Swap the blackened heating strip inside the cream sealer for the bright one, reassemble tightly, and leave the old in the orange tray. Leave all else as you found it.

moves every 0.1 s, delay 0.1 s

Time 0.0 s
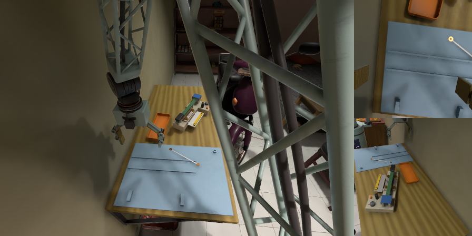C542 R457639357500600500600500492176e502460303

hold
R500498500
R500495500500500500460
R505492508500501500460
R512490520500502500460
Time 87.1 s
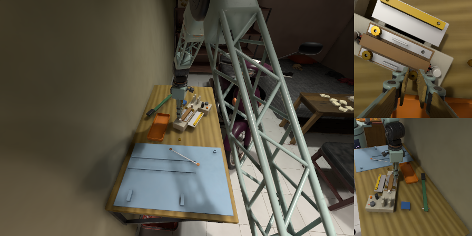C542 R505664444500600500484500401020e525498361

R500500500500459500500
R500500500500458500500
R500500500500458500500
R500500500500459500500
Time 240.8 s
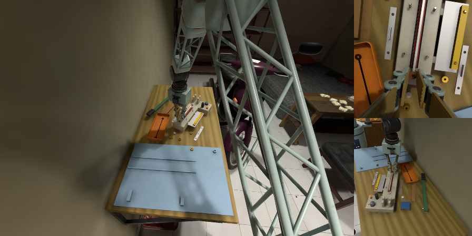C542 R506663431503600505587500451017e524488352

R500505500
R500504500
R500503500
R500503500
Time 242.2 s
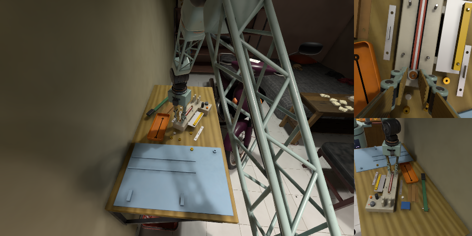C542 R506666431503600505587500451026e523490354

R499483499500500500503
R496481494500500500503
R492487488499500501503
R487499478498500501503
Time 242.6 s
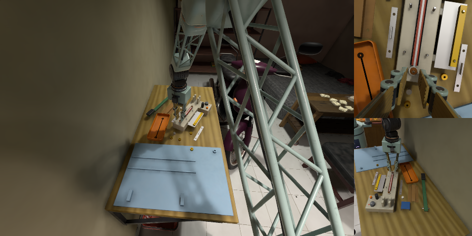C542 R505660429503600505587500451029e523487351

R483510470497500501500
R482521470497500501500
R485525475497500501500
R492522486
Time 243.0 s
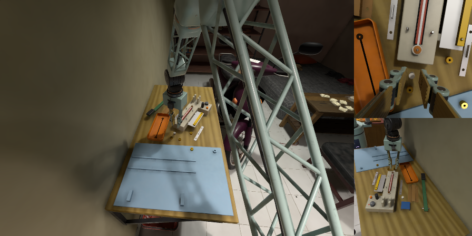C542 R498665418502600502587500451029e519485348

R496515494498500502500
R499508498
hold
hold
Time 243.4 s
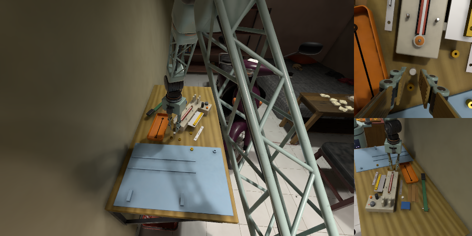C542 R496671415500600500587500451029e517489351

hold
R500508500
R499516500
R499522500
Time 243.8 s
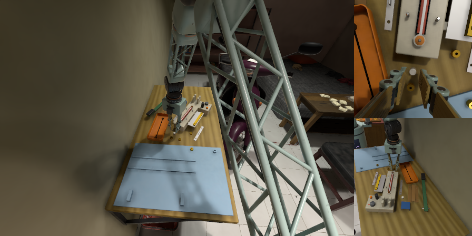C542 R496673415500600500587500451029e517489352

R500521500
R500515500
R500508500
R500503500
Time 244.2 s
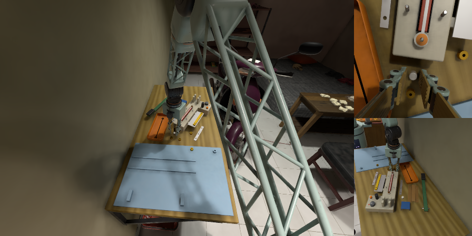C542 R496680415500600500587500451029e516495356

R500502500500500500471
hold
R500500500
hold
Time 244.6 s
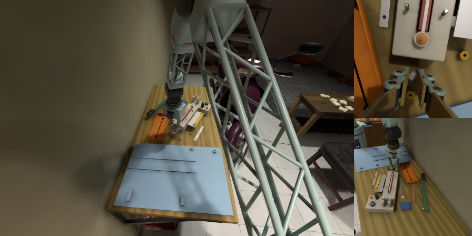C542 R496681415500600500587500451017e515495357

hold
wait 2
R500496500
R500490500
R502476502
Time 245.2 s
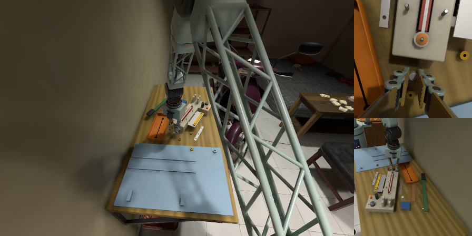C542 R496681415500600500587500451016e516495356

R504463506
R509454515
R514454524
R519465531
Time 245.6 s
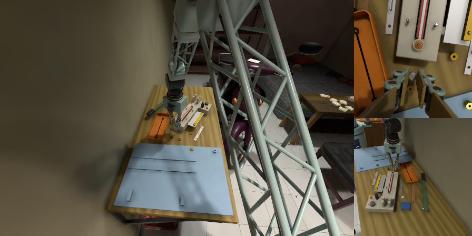C542 R498666418500600501587501451018e519487350

R520478533
R515496525
R508507514
R503509505
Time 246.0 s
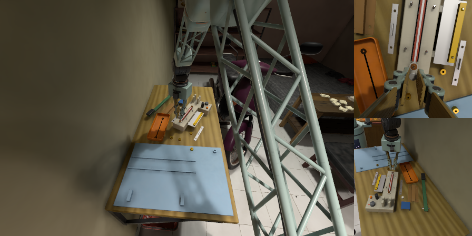C542 R505656430499600499587500451016e526486351

hold
R500500500
hold
hold
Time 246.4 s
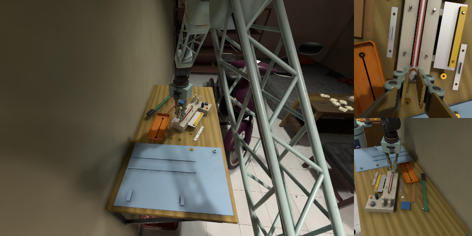C542 R506658431500600500587500451016e526488353

hold
R501503500
R501506500
R500509500
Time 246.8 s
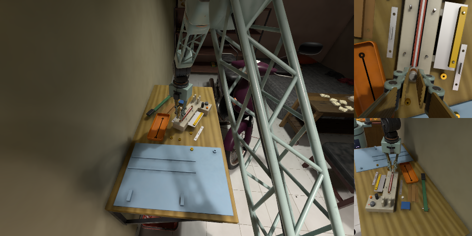C542 R506659431500600500587500451016e526488353

R500509500
R500509500
R500507500
R500505500
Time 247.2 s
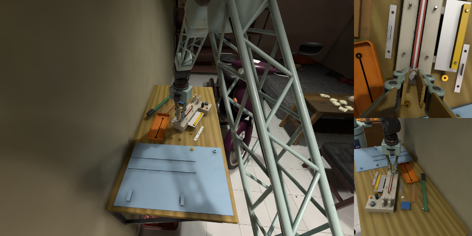C542 R506662431500600500587500451016e525490355

R500504500
R500505500
R500507500
R500510500
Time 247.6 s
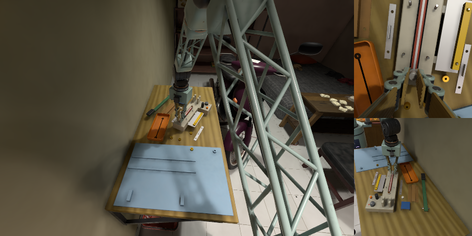C542 R506664432500600500587500451016e525491356

R500512500
R500513500
R500513500
hold
hold
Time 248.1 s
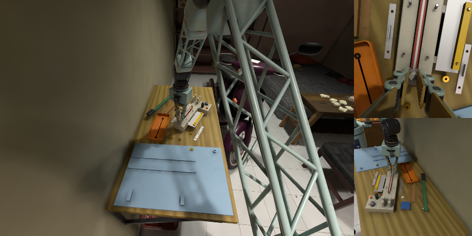C542 R506664432500600500587500451016e525491356

R500508500
R500503500
R500500500
R500498500
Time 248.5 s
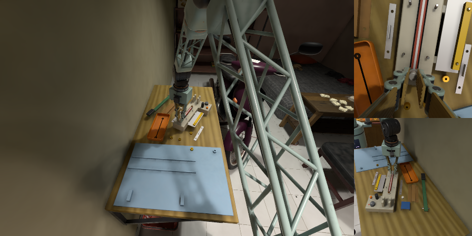C542 R506664431500600500587500451016e525491355

hold
hold
R500499500
R500499500500500500512
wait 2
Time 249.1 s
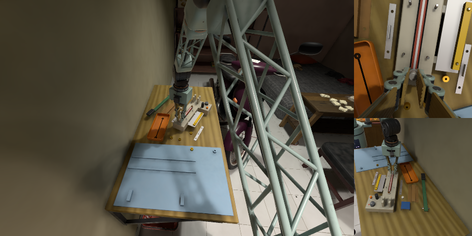C542 R506664431500600500587500451022e525491355

hold
R500501500
hold
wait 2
R500492500
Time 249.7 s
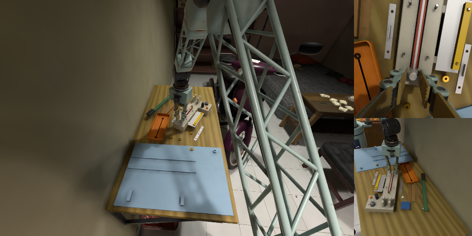C542 R506664431500600500587500451029e525491355

R500485502
R501482512
R502486525
R503493541
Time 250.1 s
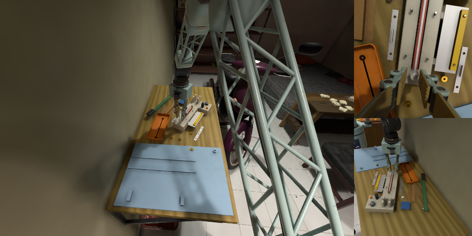C542 R506658435500600500587500451029e526489354

R503499552
R503506558
R503509558
R503512558
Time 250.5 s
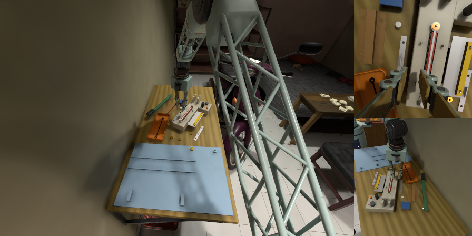C542 R507657456500600498587499451029e527500364

R503517557
R502520553
R502523547
R502523532
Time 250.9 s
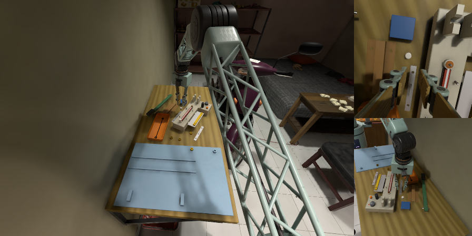C542 R509664479500600497587498451029e528521378

R501519517
R500510506
hold
hold
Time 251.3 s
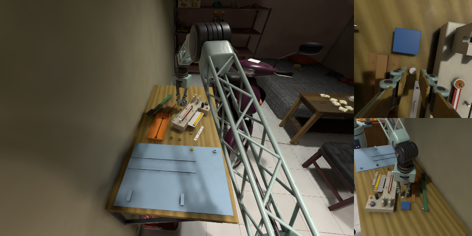C542 R509671486500600499587499451029e528532383

hold
R500509500
R500517501
R500522501
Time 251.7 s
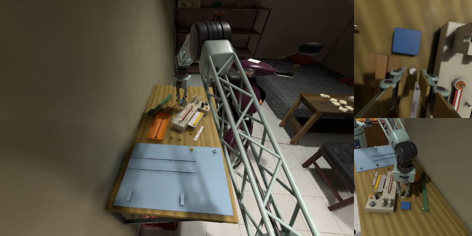C542 R509673486500600500587500451029e528532383

R500521500
R500515500
R500509500
R500503500
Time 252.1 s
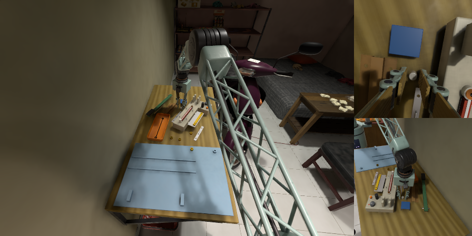C542 R509680486500600500587500451029e528537385

R500502500
hold
hold
R500500500500500500472
hold
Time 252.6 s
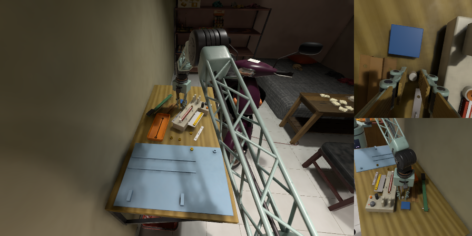C542 R509681486500600500587500451029e527537386

hold
hold
hold
hold
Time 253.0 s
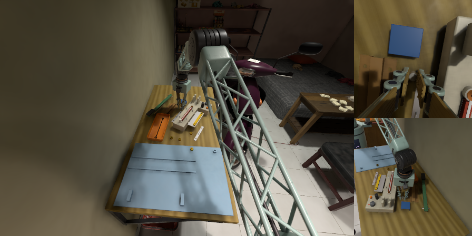C542 R509681486500600500587500451017e527537386

R500498500
R500494500
R501485499
R502474499
R507463496
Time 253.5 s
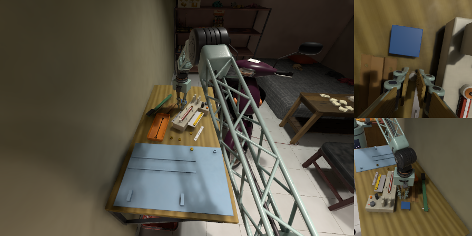C542 R509679486500600500587500451017e528535385

R514458492
R523460487
R530465483
R534477480
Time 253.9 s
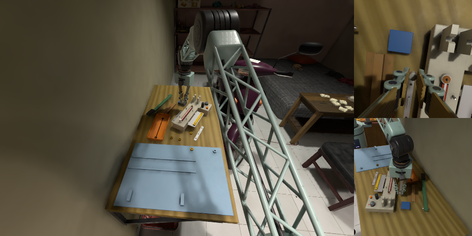C542 R515662483500600502587501451017e532522379

R535489480
R528501484
R516508491
R506509497
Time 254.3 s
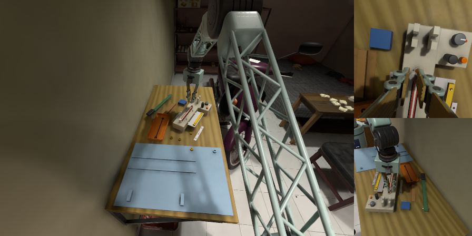C542 R528656475499600501587501451017e540510373

R501506499
hold
hold
hold
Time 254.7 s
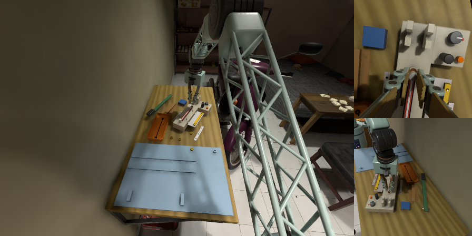C542 R530658474500600500587500451017e541511374

R500503500
R500506500
R500509501
R500509500
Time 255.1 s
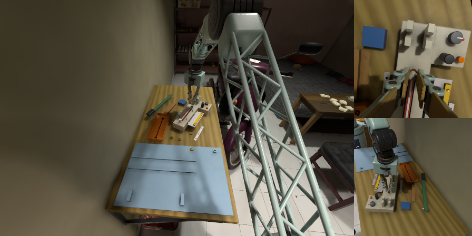C542 R530659474500600500587500451017e541512374

R500509500
R500507500
R500505500
R500504500
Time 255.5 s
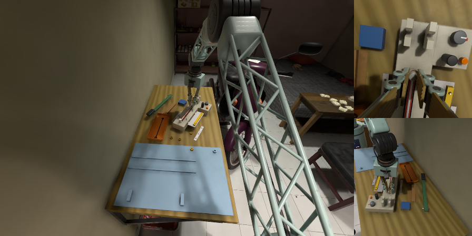C542 R530663474500600500587500451017e540514376

R500505500
R500506500
R500509500
R500511500
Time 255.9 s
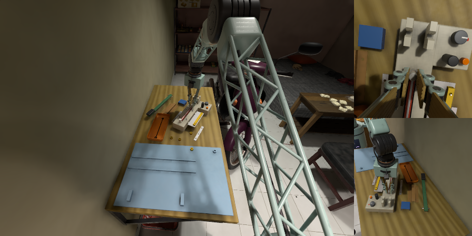C542 R530664474500600500587500451017e540515376

R500512500
R500513500
hold
hold
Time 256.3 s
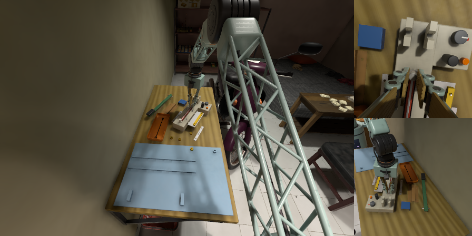C542 R530664475500600500587500451017e540515377

R500508500
R500503500
R500500500
R500499500
R500498500
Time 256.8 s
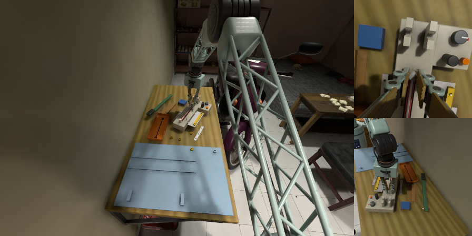C542 R530664474500600500587500451017e540514376

hold
hold
R500499500
R500500500500500500511
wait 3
R500500500
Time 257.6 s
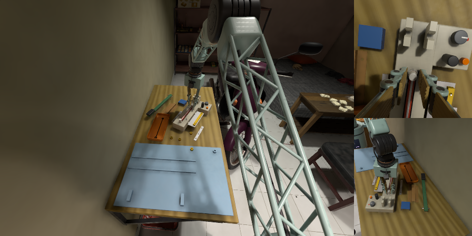C542 R530664474500600500587500451028e540514376

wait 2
R500492500
R498484501500500500510
R487482503
R474487506
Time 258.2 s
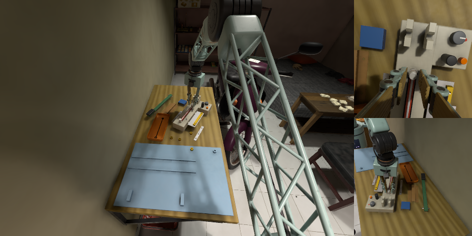C542 R530661474500600500587500451028e540513375

R458497511
R447504514
R441513515
R441517514
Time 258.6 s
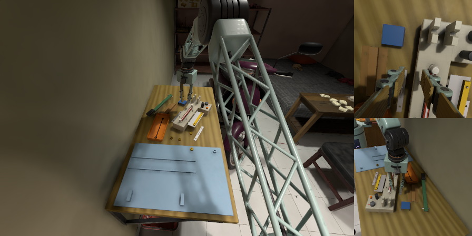C542 R514658478500600500587500451038e531517376

R445521514
R450524514
R465523509
R481518505
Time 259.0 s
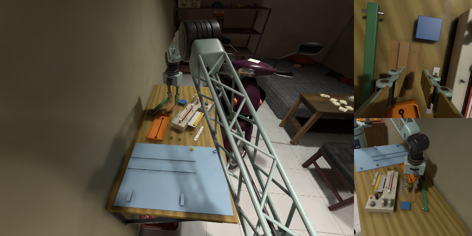C542 R491666484501600499587498451038e517532381

R494510502
hold
hold
hold
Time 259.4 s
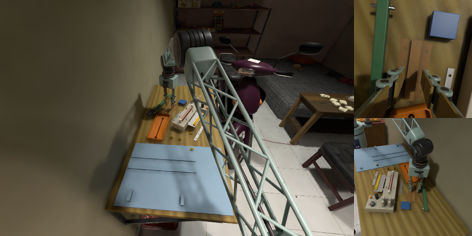C542 R485671485501600500587499451038e514537382

R499508500
R499516500
R499521500
R500519499
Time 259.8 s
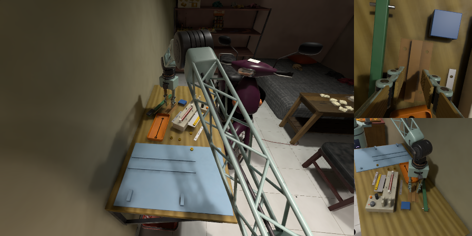C542 R485674485500600500587500451038e514538383

R500514500
R500508500
R500504500
R500502500
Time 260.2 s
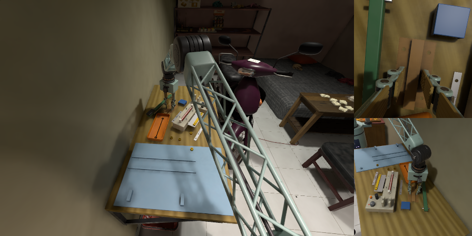C542 R485680485500600500587500451038e514541384

hold
R500500500500500500480
hold
hold
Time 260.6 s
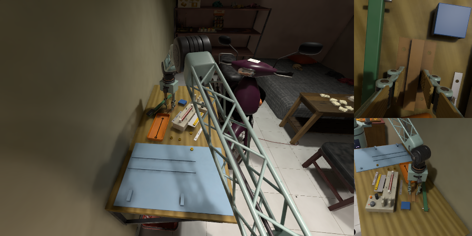C542 R485681485500600500587500451038e514542384

hold
hold
hold
hold
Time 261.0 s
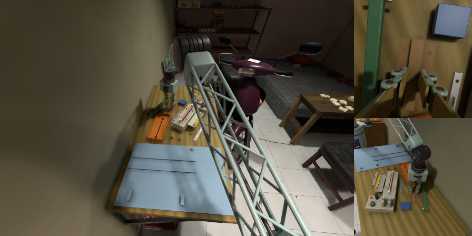C542 R485681485500600500587500451025e514542384

R500497500
R501491499
R503477496
R508465492
R516458484
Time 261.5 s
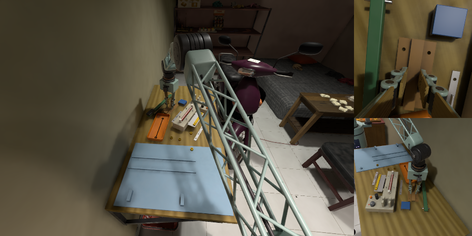C542 R486677484500600500587500451025e514538383

R525461475
R532467468
R535474465
R538483463
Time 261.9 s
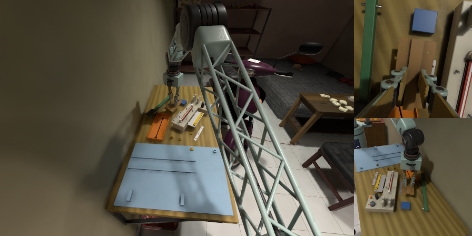C542 R495661475500600502587502451025e521517374

R539489461
R538498462
R534506466
R522512478
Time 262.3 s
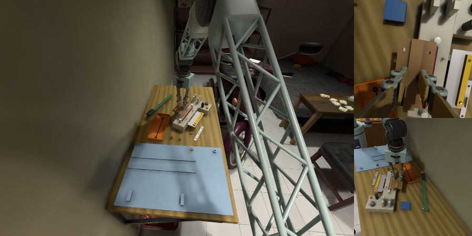C542 R512656459499600502587502451025e530500365

R512513489
R504510497
hold
hold
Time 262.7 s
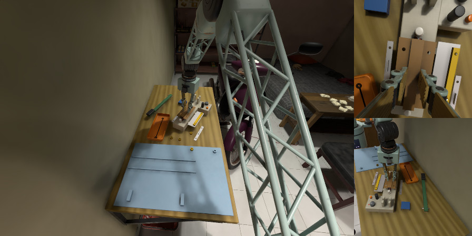C542 R518660453500600500587500451025e534499364

hold
R500503500
R500506500
R500509501
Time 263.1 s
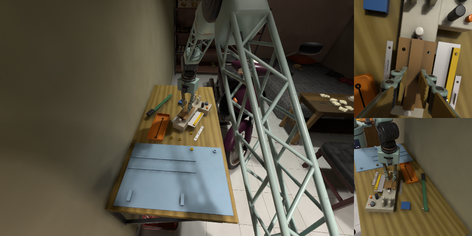C542 R518661453500600500587500451025e533499364

R500509500
R500508500
R500508500
R500507500
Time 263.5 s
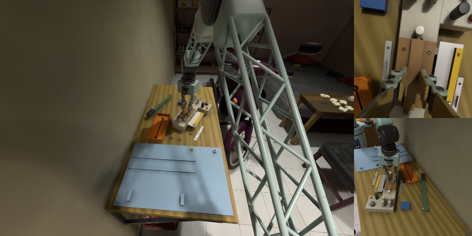C542 R518664453500600500587500451025e533501366

R500507500
R500504500
R500503500500500500513
hold
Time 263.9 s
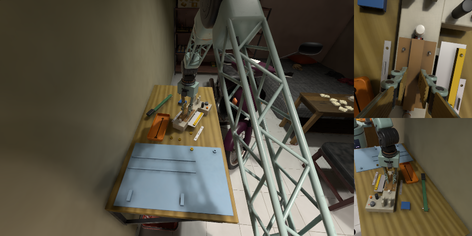C542 R518667453500600500587500451025e533503367

hold
hold
hold
hold
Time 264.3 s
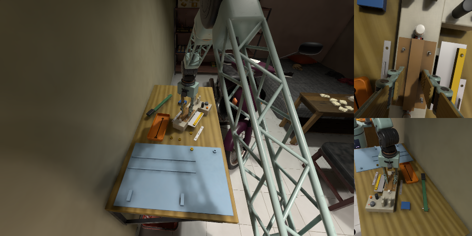C542 R518667453500600500587500451039e533503367

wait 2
R500493500500499500500
R499487500500496500508
R498485501500486500500
R495489502500476500500
